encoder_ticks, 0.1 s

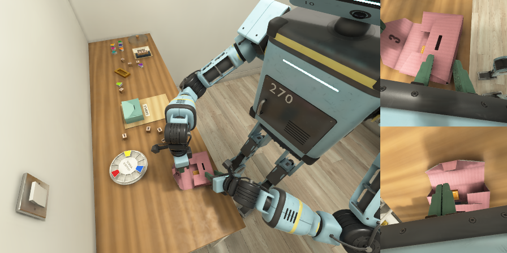R joints 56 23 -53 92 -127 95 70, 477 -110 890, 5 16 -99, -33 -93 -16, 0. L joints 41 25 -59 100 -114 55 -62, 373 -36 851, 2 -74 -67, -92 24 -30, 36. Torso joints 506. Base. Camera 621 171 1573, -34 -51 -79, -83 55 0
2689,2310,1447,3091,602,3128,2848,0,2513,2329,1378,3187,753,2674,1339,36,506,0,0,2048

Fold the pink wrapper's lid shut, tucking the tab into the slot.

2766,2252,1414,2921,596,3152,2784,5,2513,2328,1377,3185,752,2675,1339,36,506,0,0,2048
